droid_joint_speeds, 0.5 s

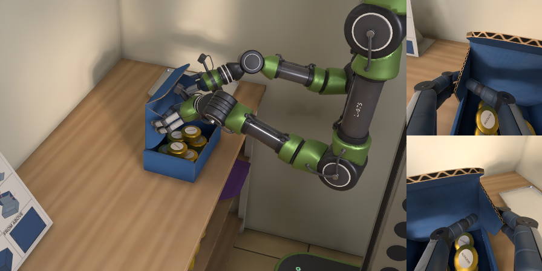R joints -15 -5 109 27 -42 83, 613 -95 179, 83 -15 -53, -18 -98 0, 20, tips 0 -2 142, 12 32 146, -12 38 146. L joints -12 -5 108 36 -46 74, 619 99 179, 84 9 -53, 11 -99 1, 4, tips 0 -6 138, 12 -25 145, -12 -28 145. Torso joints 690. Base. Camera 118 1341 1094, 23 -78 -59, -95 -31 4

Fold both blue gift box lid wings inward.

[0.00, 0.00, 0.00, 0.00, 0.00, 0.00, 1.00, 0.000, 0.013, -0.001, 0.000, -0.012, -0.002, 0.000, -0.014, -0.002, 0.00, 0.00, 0.00, 0.00, 0.00, 0.00, 1.00, 0.000, -0.009, -0.001, 0.000, 0.008, 0.000, 0.000, 0.008, -0.001, 0.000, 0.000, 0.000, 0.000]
